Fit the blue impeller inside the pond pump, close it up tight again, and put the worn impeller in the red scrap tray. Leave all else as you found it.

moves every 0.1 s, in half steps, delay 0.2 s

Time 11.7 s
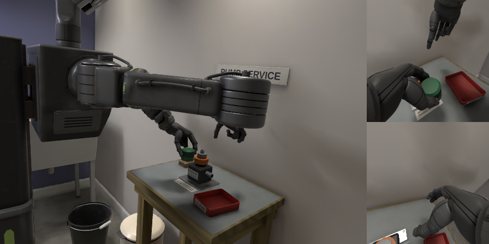C512 R543555455501593538599503490070t513498604i520581606m505580605r492534556l482533550e531501369 L510573448526587457414500448038t513487605i520435605m504436605r492465547l482465543e443533522

R440530552459530505500e455392693 L463596461500514500500t502465488i498519495e480572479
R438538551459528505500e444430686 L475582473500510500500t503461485i497521494m500521492e481562481
R443552547464524506500e440464667 L486566484t504457482i497523493m499523491e482546487
R455564538471518506500e446492643 L493554493t504456481i497524493e486530492
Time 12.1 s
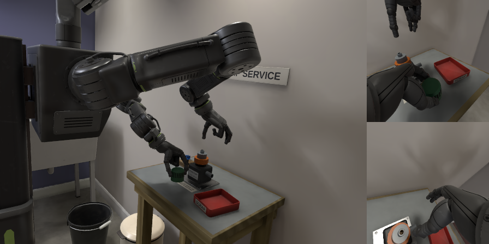C512 R534560462502599517596503473070t513498604i520581606m505580605r492534556l482533550e525481399 L503590440522587455410500457038t513487605i520436605m506436605r492464547l482465543e441544518

R468574525482512503500e464520605 L497538498i498524493
R483576513490506501500e484538568
R491570504e497542540
R496562500 L498502499
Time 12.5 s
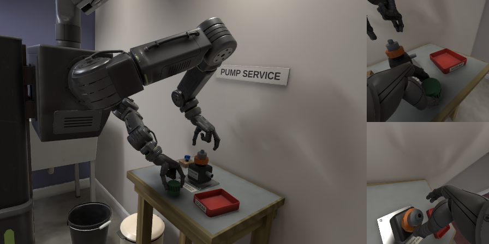C512 R527570468500600501593500463070t513498604i520581606m505580605r492534556l482533550e518482419 L502598439521587455409500458038t513487605i519436605m505436605r492464547l482465543e439548516

R498546499
R498528499
hold
hold
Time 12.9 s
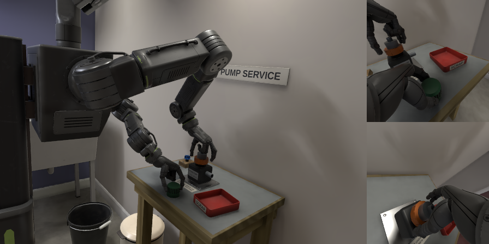C512 R527580468500600499593500462070t513498604i520581606m505580605r492534556l482533550e519487423 L502599439521587455409500458038t513487605i520436605m505436605r492464547l482465543e439549516

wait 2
R497496498
R498494496
R498494496
hold
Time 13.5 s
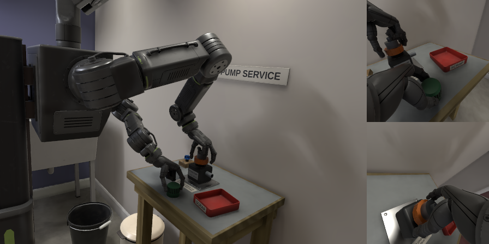C512 R527581468500600500593500463070t513498604i520581606m505580605r492534556l482533550e519488422 L502599439521587455409500458038t513487605i520436605m505436605r492464547l482465543e439549516

hold
hold
Rt500505500i500497500m500495500 Lt502475494i499512498m500513496
Lt499500500i500501500m500501500
R498498499500498500500t500505500i500497500m500495500 L498500499500498500500t500501500i500499500m500499500
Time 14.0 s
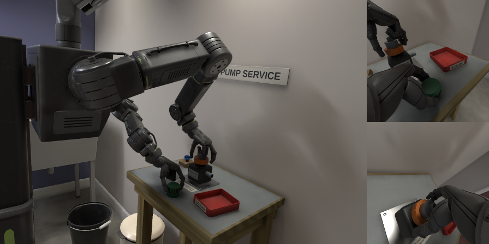C512 R526581468500600500593500463067t513499605i520580606m505579605r492534556l482533550e519487422 L502599439521587455409500458039t513487605i520436605m505436605r492464547l482465543e439549516

Rt500505500i500497500m500495500 Lt500501500i500498500m500498500
Rt500505500i500497500m500495500 Lt500501500i500498500m500498500
Rt500505500i500497500m500495500 Li500497500m500498500
Rt500504500i500497500m500495500 Lt500507499i500492500m500492500r500502502l500502502
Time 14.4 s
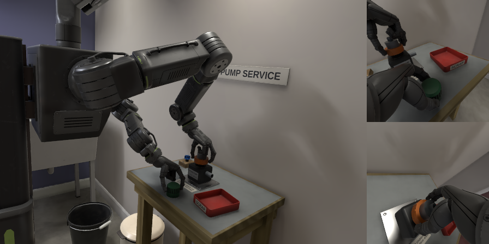C512 R527581468500600500593500463055t513506605i520576606m505572605r492534556l482533550e519487422 L502599439521587455410500457044t513490605i520433605m505434605r492464547l482465543e439549516

Rt500499500i500497500m500495500 L498496499t500509499i500489500m500489500r500502503l500501502
Ri500497500m501500500 L498484499500502500500t500507500i500492500m500492500r500501505l501501504
Ri500497500m500501500 L498466499t500503500i500498500m500497500r500501504l500500503
Ri500496500 L500448500t500500501
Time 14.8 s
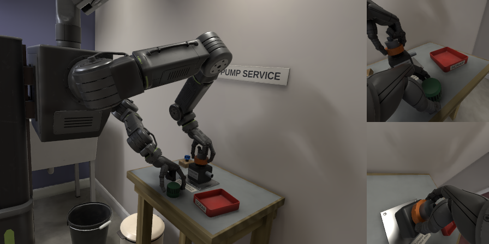C512 R527581468500600500593500463052t513506604i520572606m505569606r492534556l482533550e519487422 L502599439521587455410500457062t513498604i520423606m505424605r492466550l482466545e439549516

Ri500496500 L500436500t500499500r500500502l500500501e513464513
Rt500501500i500501500 L498438499r500500502l500500501
Rt501518498i500493499m500491498r500500499l501500499 L498448499l500500501
R496500500500494500500t502535493i499484498m500483496r500500497l501500498 L498466499r500500502l500500501
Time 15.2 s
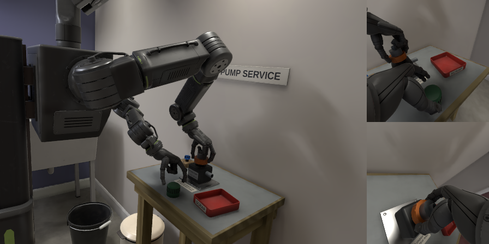C512 R527581468500600500593500463052t513506604i520570606m505570605r492534556l482533550e519487422 L502590439521587455409500458062t512498604i520424606m505423605r492466554l482466548e441544518

R496498500500484500500t504545485i498477495m500478493 Ll501501502
R498498499500466500500i498477495l500500498
R498498499500444500500t504545483i498474494m499476492r500500498l500500498
R500498500500414500500t502545483r500500498 L498498499
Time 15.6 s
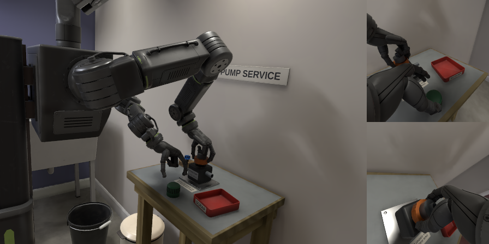C512 R526581468500600500596500471046t515510605i519569605m505568605r492534553l482533548e519487421 L502586439521587455409500458062t513498604i520424606m505423605r492466556l482467550e442542519

R499498502500386500500t498545483r500500498l501500498e546514406
R496498502502370501500e565546364
R496498500502364501500r500500498l500500498e568580340
R497498498503362499500e553588333
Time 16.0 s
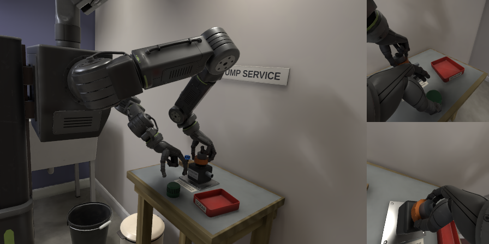C512 R526581468499600499597501526046t514510605i520569605m502567605r492534551l483533546e525488408 L502585439521587455409500458062t513498604i520424606m505423605r492466556l482467550e442542519

R498498496504362498500e533584347
R498500496503362499500t502545483m502476492r500501498l500501499e515564380
R496500495503364499500e502520431
R497500498504380500500e496480479
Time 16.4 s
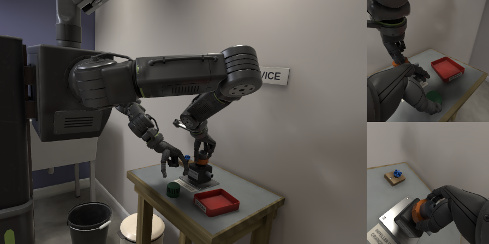C512 R526580468499600499550502587046t513510605i520569605m503568605r492534549l482534544e532500384 L502585439521587455409500458062t513498604i520424606m505423605r492466556l482467550e442542519

R501498498504400500500e497478505
R503498499504418500500
R502498501503416499500t507543484r500501499l500501499
R502498501502400501500
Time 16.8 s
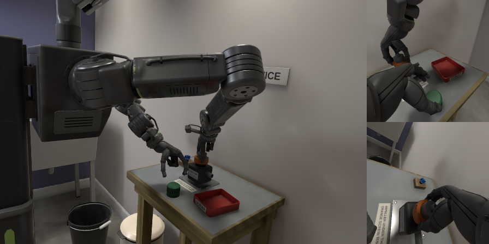C512 R526580468500600499490501599046t509511604i522569605m505569605r492534548l482534544e532499381 L502585439521587455409500458062t513498604i520424606m505423605r492466556l482467550e442542519

R500498500501382503500t506544483
R498498499502370504500e503570560
R498498499501364506500
R497498498501362506500e491530610
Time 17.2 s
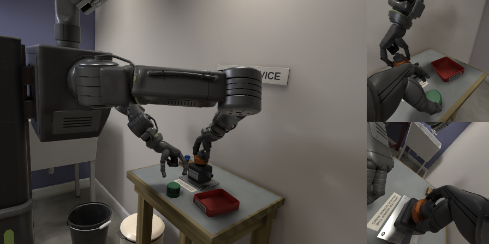C512 R527580468502600499435502576046t513511605i522569605m505569605r492535547l482535543e533512383 L502585439521587455409500458062t513498604i520424606m505423605r492466556l482467550e442542519

R497498498500378504500e487510609
R497498498501418503500
R497498498499458502500
hold
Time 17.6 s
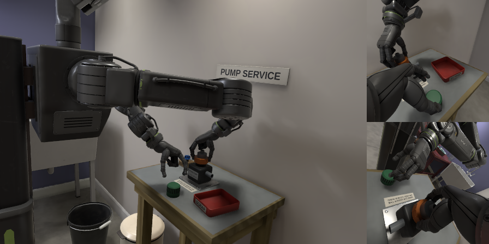C512 R527580468500600501402500518046t512511605i521569605m504569605r492535547l482535543e532515398 L502586439521587455409500458062t513498604i520424606m505423605r492466556l482467550e442542519

R497498498
hold
Rt505538487i496477495m500478494r499501500
R498498499500502500500t502517497i498490499m500490498r500501500
R498498499500506500500t500499500i501500500m500501500r500499500
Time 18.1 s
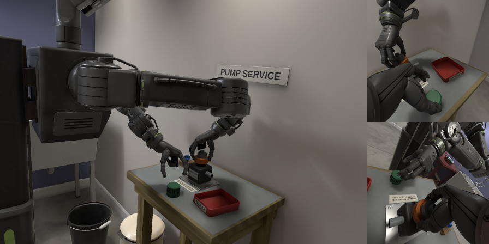C512 R526580468500600500401500511046t512510604i521569605m504569605r492536547l482535543e531515400 L502585439521587455409500458062t513498604i520424606m505423605r492466556l482467550e442542519

R497498501500510500500i501501500r500499500
R497498501500512500500t500499500i500502500m500502500
R498498499500512500500t500499500i500502500m500502500
R498498499500516500500t501497500i499504500m500504500e502496489
R496498500500546500500t501491499i499509500m501509500r500498502l500499501
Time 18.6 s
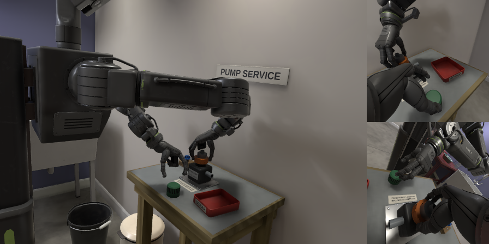C512 R526580468500600500401500516051t511507604i522571605m504571605r492535547l482535543e531514399 L502585439521587455409500458062t513498604i520424606m505423605r492466556l482467550e442542519

R496498500500588500500t501493500i499507500r500499505l500498504e510478431
R497498498500622500500t501497500i499503500m501503500l501497504
R497496498500638500500i499498500m500498500r500500503l501499504
R496496500502632501500t500502500m500497500r500501503l500500503e498438438
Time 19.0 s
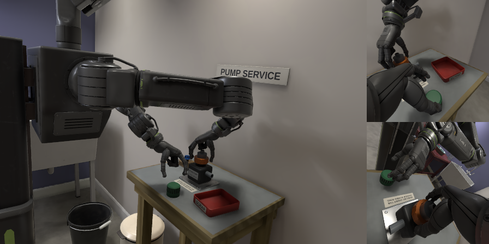C512 R527580468500600500411501545067t512500604i521579606m505580605r492533550l482534545e533511390 L502585439521587455409500458062t513498604i520424606m505423605r492466556l482467550e442542519

R494496501503620502500r500501503
R495496504504606500500i500499500r500500502
R494496501504586500500l501500501e473374552
R494494499503568502500r500500501
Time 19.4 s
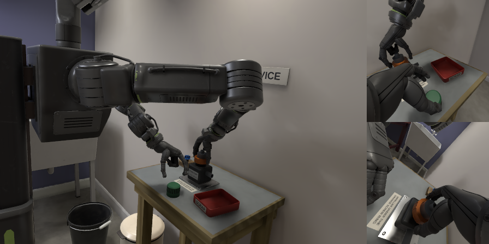C512 R527581468501600499465501593063t513502604i520577606m505577605r492534554l482533549e532498383 L502585439521587455409500458062t513498604i520424606m505423605r492466556l482467550e442542519

R490494496502554504500r500500501
R492496498501548503500
R498498499502548501500
R503498499501550498500e514572462
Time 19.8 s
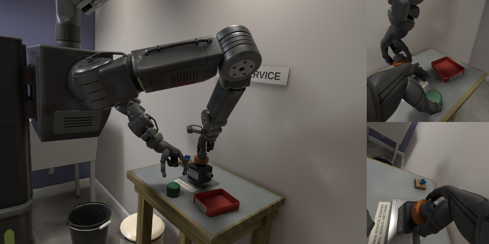C512 R526580468500600499503501600062t512502604i520577606m505577605r492534555l482533550e530491385 L502585439521587455409500458062t513498604i520424606m505423605r492466556l482467550e442542519

R502498501500572500500
R502498501498602499500
R499496502501626498500e506552544
R499496502502640497500e501528583
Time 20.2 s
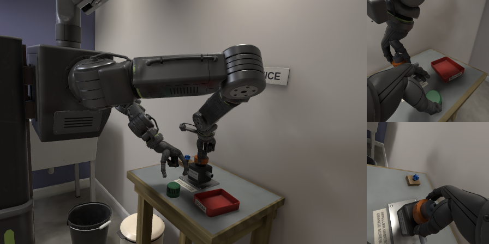C512 R526580468499600499535501594062t512502604i520577606m505577605r492534556l482533550e532502381 L502585439521587455409500458062t513498604i520424606m505423605r492466556l482467550e442542519

R498496503502644497500e491492619
R496498502499646497500e474452650
R496498502499646497500e451416665
R497496501498644496500e430406664
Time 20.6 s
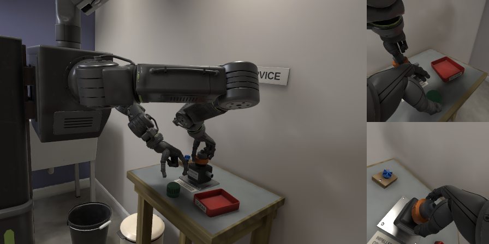C512 R526580468498600500591502542062t512502604i520577606m505577605r492534556l482533550e531503397 L502585439521587455409500458062t513498604i520424606m505423605r492466556l482467550e442542519

R498494499498614496500e435428625
R498492499498570496500
hold
hold
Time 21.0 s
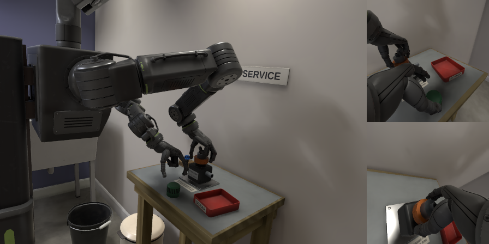C512 R526580468499600501595501470062t512502604i520577606m505577605r492534556l482533550e522491418 L502585439521587455409500458062t513498604i520424606m505423605r492466556l482467550e442542519

hold
hold
R498498499500496500500t500505500i500497500m500496500e496492502
R498498499500492500500t500506500i500496500m500495500e495490504
